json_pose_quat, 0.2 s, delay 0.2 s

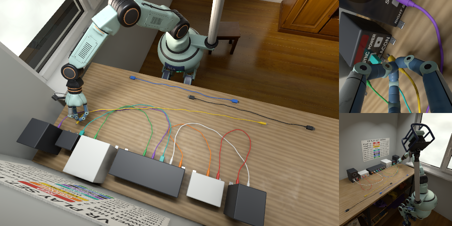R 629 -325 843, 63 0 -78, -78 4 -63, 0, tips 0 -3 140, 10 2 144, -10 2 144. Base. Camera 799 272 1649, -38 -18 -91, -31 95 -6
{"arm": {"position": [0.629, -0.325, 0.843], "rotation": [0.240, -0.653, 0.680, -0.231], "gripper": 0.000, "thumb": [0.000, -0.003, 0.140], "index": [0.010, 0.002, 0.144], "middle": [-0.010, 0.002, 0.144]}, "base": [0.000, 0.000, 0.000]}

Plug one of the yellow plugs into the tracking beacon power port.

{"arm": {"position": [0.648, -0.326, 0.829], "rotation": [0.243, -0.669, 0.664, -0.231], "gripper": 0.021, "thumb": [0.000, 0.011, 0.130], "index": [-0.019, -0.011, 0.119], "middle": [0.019, -0.011, 0.119]}}
